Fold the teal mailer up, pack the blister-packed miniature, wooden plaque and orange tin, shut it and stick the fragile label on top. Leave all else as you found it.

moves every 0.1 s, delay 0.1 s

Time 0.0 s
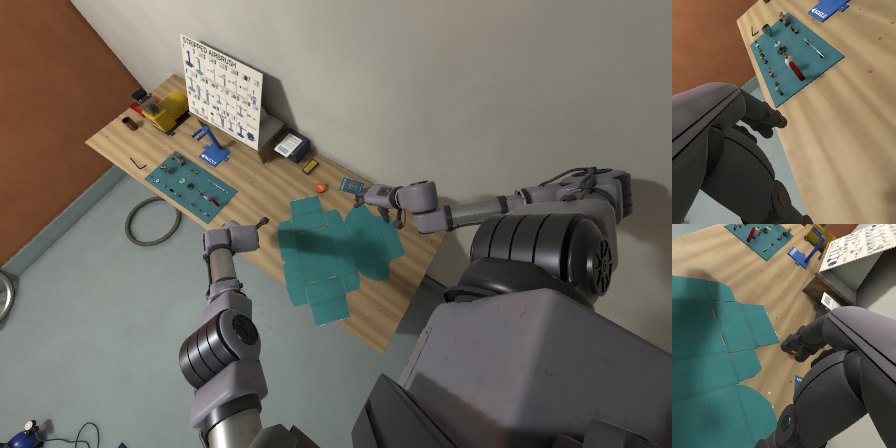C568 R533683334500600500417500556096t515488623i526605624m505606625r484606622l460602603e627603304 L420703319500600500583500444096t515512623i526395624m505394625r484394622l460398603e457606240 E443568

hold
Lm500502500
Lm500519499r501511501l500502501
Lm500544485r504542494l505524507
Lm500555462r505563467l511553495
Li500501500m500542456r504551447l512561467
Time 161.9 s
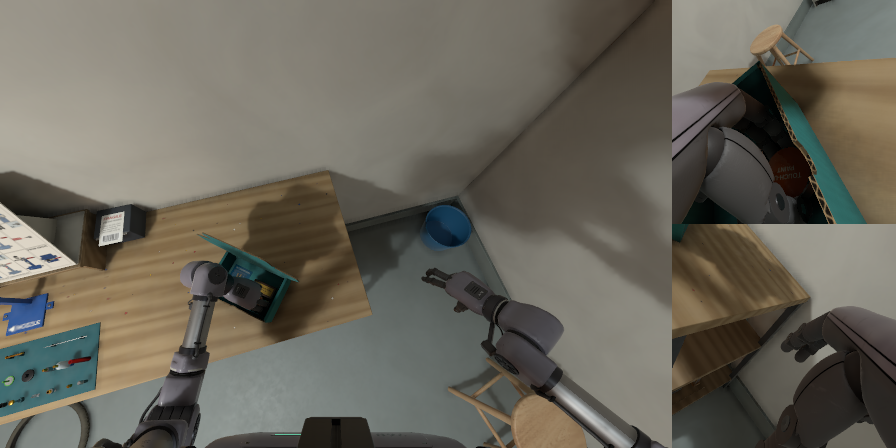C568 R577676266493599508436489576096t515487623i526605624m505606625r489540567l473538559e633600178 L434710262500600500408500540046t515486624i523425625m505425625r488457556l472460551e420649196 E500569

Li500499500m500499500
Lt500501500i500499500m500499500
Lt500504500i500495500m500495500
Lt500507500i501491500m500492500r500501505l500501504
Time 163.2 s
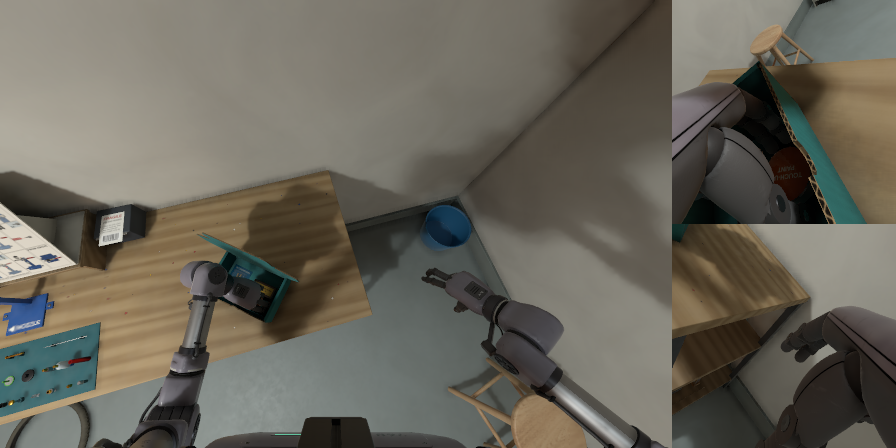C568 R577676266493599508436489576096t515487623i526605624m505606625r489540567l473538559e633600178 L434710262500600500408500540060t516491624i524416625m505416625r489460566l473462559e420649196 E500569

L500478500
L499467500
L500460500
L500455501
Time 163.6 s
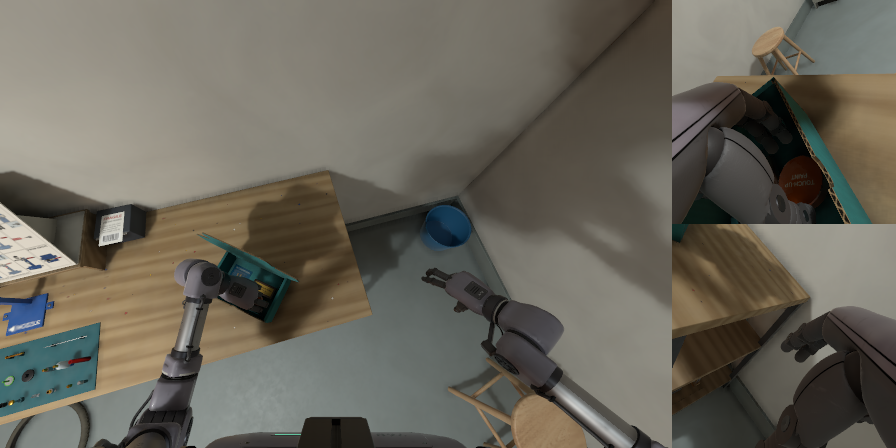C568 R577676266493599508436489576096t515487623i526605624m505606625r489540567l473538559e633600178 L434699262500600500408500540060t516491624i524416625m505416625r489460566l473462559e413646195 E500569

L500457500
L500473500
L500491500
hold
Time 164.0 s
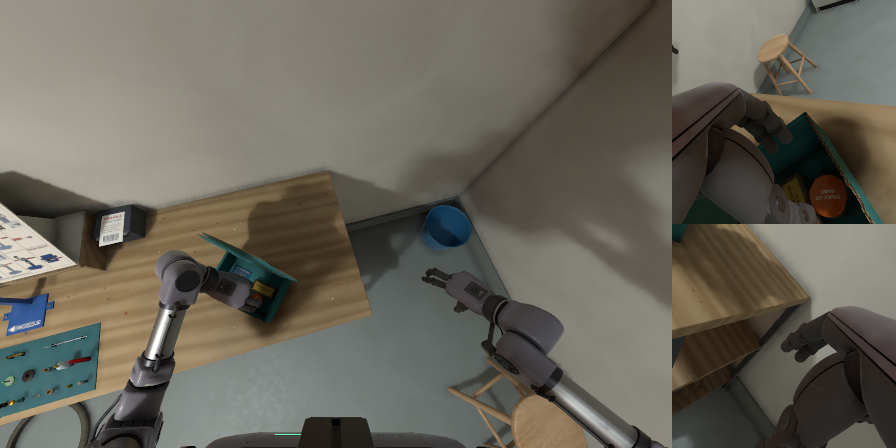C568 R577676266493599508436489576096t515487623i526605624m505606625r489540567l473538559e633600178 L434685262500600500408500540060t516491624i524416625m505416625r489460566l473462559e404642196 E500569

hold
hold
hold
B500503499
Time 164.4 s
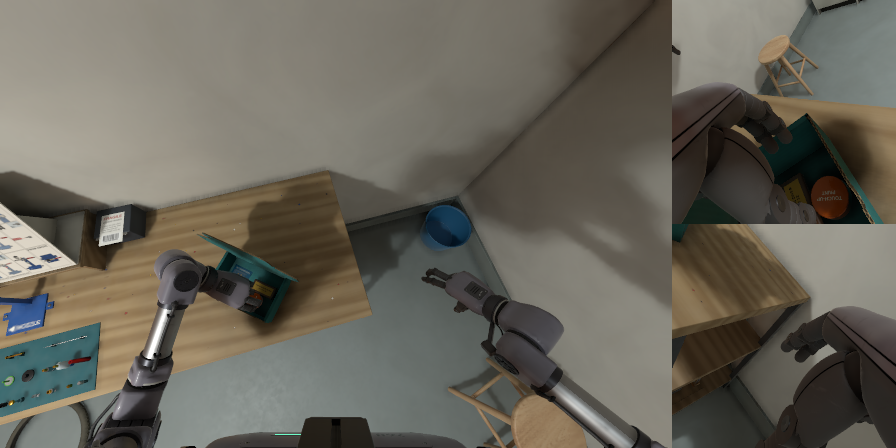C568 R577676266493599508436489576096t515487623i526605624m505606625r489540567l473538559e633600178 L434685262500600500408500540060t516491624i524416625m505416625r489460566l473462559e404642196 E500569

B498509495
B496519489
B494529482
B492538477
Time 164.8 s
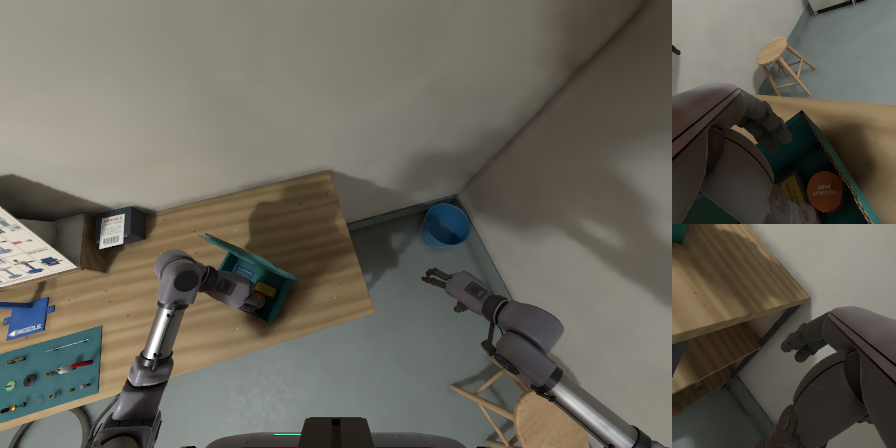C569 R571676261493599508437489577096t515487623i526605624m505606625r489540567l473538559e627600174 L428685260500600500409500542060t516491624i524416625m505416625r489460566l473462559e398642195 E500569

B490546472
B489553467
B488559464
B487564461
